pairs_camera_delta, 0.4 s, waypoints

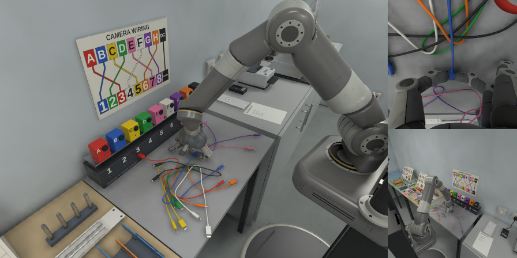R 7 112 1014, 7 62 78, -86 -36 36, 11, tips 0 -19 157, 30 112 167, 0 15 159, -30 114 165. Base. Camera 1558, 1 -80 -60

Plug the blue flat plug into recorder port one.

position x=+1 y=-13 z=-10 rotation rx=-0.2 ry=+0.4 rz=-0.4 grip=-11 thumb thumb_x=+0 thumb_y=+8 thumb_z=-4 index index_x=+0 index_y=-3 index_z=+2 middle middle_x=+0 middle_y=-13 middle_z=-6 ring ring_x=+0 ring_y=-12 ring_z=+8
